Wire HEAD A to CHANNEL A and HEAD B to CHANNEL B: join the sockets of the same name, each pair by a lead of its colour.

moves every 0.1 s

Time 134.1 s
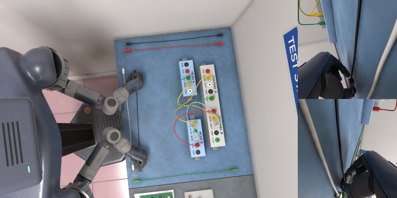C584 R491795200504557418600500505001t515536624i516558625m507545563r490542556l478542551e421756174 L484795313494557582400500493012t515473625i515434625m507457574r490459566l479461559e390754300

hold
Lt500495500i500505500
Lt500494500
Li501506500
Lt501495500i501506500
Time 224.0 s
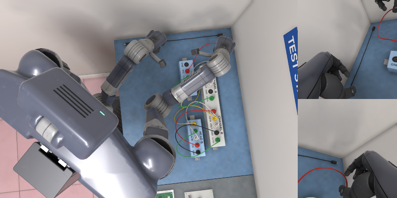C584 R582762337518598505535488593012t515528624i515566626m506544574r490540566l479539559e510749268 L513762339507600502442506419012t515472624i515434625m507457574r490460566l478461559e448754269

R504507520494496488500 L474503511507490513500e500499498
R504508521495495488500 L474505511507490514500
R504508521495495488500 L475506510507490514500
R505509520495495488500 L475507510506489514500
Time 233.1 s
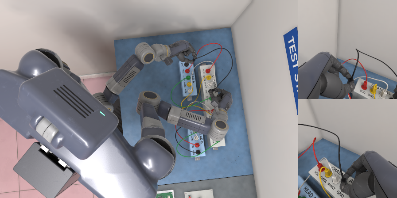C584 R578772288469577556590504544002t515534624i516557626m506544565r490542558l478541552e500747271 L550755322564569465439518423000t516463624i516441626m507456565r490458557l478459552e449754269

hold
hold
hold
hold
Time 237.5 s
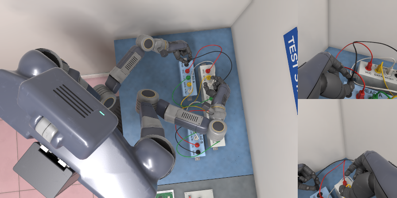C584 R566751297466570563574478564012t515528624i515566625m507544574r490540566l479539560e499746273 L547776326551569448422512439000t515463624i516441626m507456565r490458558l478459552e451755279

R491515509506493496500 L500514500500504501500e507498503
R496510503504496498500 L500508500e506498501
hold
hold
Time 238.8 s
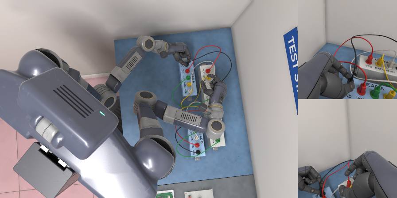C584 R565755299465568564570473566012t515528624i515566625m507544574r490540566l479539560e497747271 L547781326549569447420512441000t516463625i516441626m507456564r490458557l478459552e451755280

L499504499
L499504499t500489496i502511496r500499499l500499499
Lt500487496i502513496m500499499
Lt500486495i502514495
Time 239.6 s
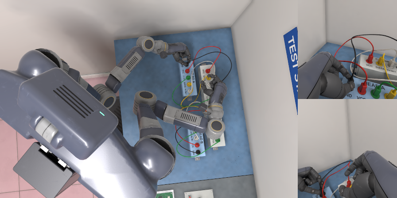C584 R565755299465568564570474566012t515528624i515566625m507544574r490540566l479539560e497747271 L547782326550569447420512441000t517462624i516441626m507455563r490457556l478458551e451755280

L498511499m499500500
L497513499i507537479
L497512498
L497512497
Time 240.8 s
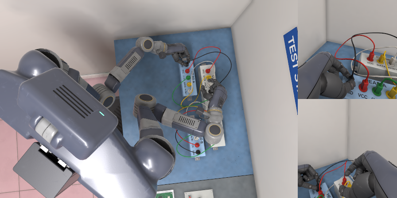C584 R564752291472575560567471568012t515528624i515566625m507544574r490540566l479539560e497750267 L547784326550568447420512441000t520461624i516439627m506455563r490457556l478458551e450756280

R494492455494500491500e503525453 L495489502503501501500t499504500i500498499
R493493450494500491500e503523446 L494480503505501500500t499505500i500498499
R493493448495501491500e502518446 L493474502507502500500t498509501i499496499m500501505r500501502l501502502
R493494448495500492500e503512456 L493472503509503500500t497508501i499497500m500500505r500502506l500501503
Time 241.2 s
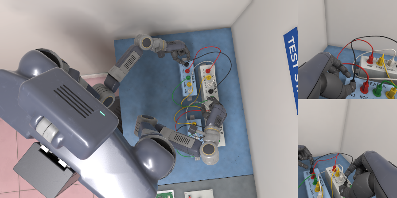C584 R562749270484583553564468570012t515528624i515566625m507544574r490540566l479539560e498760244 L544777327548573451419516444006t519466624i516435626m506455564r490457557l478459552e449756280

R493495449495500492500e506507467 L494471502511504499500m500500505l501502506
R494496449495501491500e506504472 L495471501513504498500t498503500m500500502r500501503l500501505
R494496450495501491500e504503470 L495472500513503498500m500500502r500500502l500500503
R494496450495500491500e499501464 L495472498513503498500t499501500i500501499m500500502r500500502l500500502
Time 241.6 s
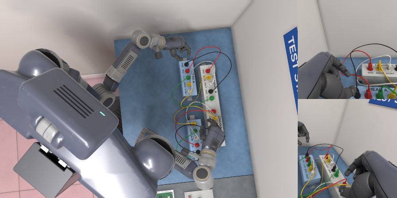C584 R561747247496589546560465572012t515528624i515566625m507544574r490540566l479539560e500762231 L542764329547580463417527452013t516472624i515433626m506456569r490459562l478460557e449756280

R494497449495500491500e490498455 L495471495513503498500m500500502
R493498448495501492500e479494450 L495471494513503498500m500500502r500500502
R492497448495501491500e472488449 L496472491512502497500m500500502r500500502l501500501
R493497449495501491500e469483453 L497473489512502496500m500500502
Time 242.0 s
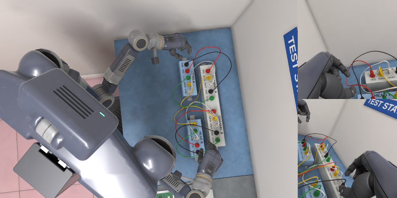C584 R559746224509592539556463574012t515528624i515566625m507544574r490540566l479539560e492759209 L541752327549584478416539462013t515472624i516434625m506456571r490459565l478461559e449756279

R494497454496501491500e470482463 L499475485512502496500m500500502
R494498460496501491500e473483473 L500477483512501496500m500500502
R495499469495502490500e477487485 L501483482511501496500
R496499478496502491500e482491494 L502488482509501496500
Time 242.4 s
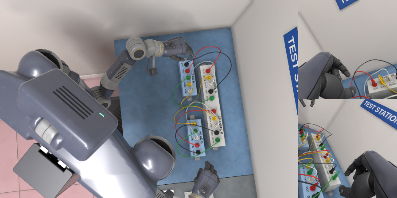C584 R557745205524592532552460576012t515528624i515566625m507544574r490540566l479539560e480752197 L541742320553584492418550472013t515473624i515434625m506456573r490459566l479460559e445757277

R497499489498501494500e490495498 L501494489505500498500m500501501
R498499497499500498500e497498500 L500498497502500499500
hold
hold
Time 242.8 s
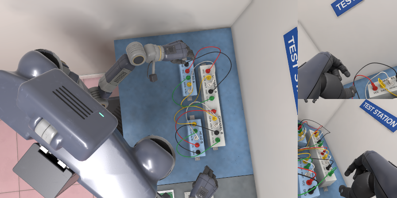C584 R557745202528591530550459576012t515528624i515566625m507544574r490540566l479539560e477750196 L542740317555583496419553475013t515473624i515434625m506457574r490459566l479460559e443757277

L498500500
hold
hold
R498500501 L499500500
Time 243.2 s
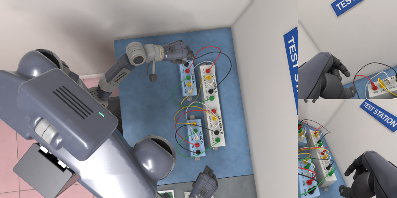C584 R557745202528591530550459576012t515528624i515566625m507544574r490540566l479539560e477750196 L542741317555583496419553475013t515473624i515434625m506457574r490459566l479460559e443758277

hold
hold
hold
hold
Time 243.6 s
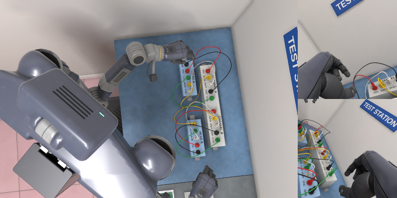C584 R557745203528591530550459576012t515528624i515566625m507544574r490540566l479539560e477750197 L542741317555583496419553475013t515473624i515434625m506457574r490459566l479460559e443758277

hold
hold
hold
hold
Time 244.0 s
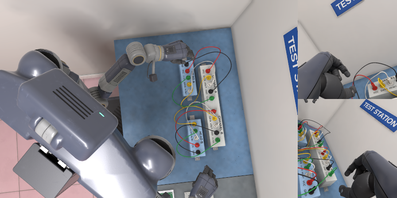C584 R557745203528591530550459576012t515528624i515566625m507544574r490540566l479539560e477750197 L542741317555583496419553475013t515473624i515434625m506457574r490459566l479460559e443758277

hold
hold
hold
hold
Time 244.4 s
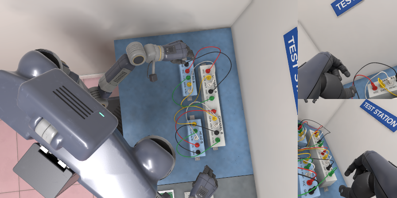C584 R557745203528591530550459576012t515528624i515566625m507544574r490540566l479539560e477750197 L542741317555583496419553475013t515473624i515434625m506457574r490459566l479460559e443758277

done
